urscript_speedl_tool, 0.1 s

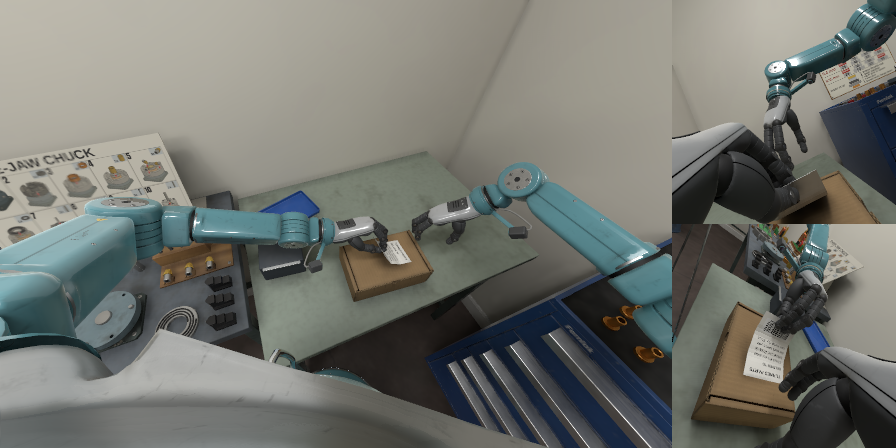R 258 487 334, 2 100 -1, -97 2 23, 63, tips 15 8 125, 21 86 125, 4 86 125. L 111 483 299, 65 75 -11, -73 57 -39, 0, tips 15 -42 123, 20 -52 124, 4 -53 124. Base. Head 14 52. Camera 615, 0 79 62, 100 0 0

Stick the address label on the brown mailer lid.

speedl(in_tool([0.068, 0.131, 0.028, 0.00, 0.00, -0.04]), a=5) # right
rq_move(86) # right
set_thumb([0.000, 0.000, 0.000]) # right
set_index([0.000, 0.000, 0.000]) # right
set_middle([0.000, 0.000, 0.000]) # right
speedl(in_tool([-0.025, 0.083, 0.034, 0.00, 0.00, 0.00]), a=5) # left
rq_move(255) # left
set_thumb([0.000, 0.000, 0.000]) # left
set_index([0.000, 0.000, 0.000]) # left
set_middle([0.000, 0.000, 0.000]) # left
set_base([0.000, 0.000, 0.00])
set_head([0.00, 0.00])
